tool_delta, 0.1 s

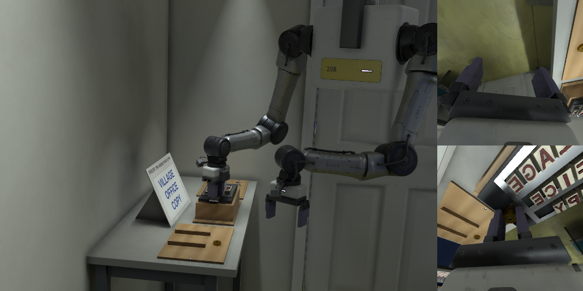R 7 517 1713, 0 100 0, 65 0 76, 22. L 212 474 1352, 0 100 0, -79 0 62, 94. Base. Camera 612, 1 19 98, 100 -3 0

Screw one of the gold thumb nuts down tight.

R500500501500500553515 L500500500 B500500500
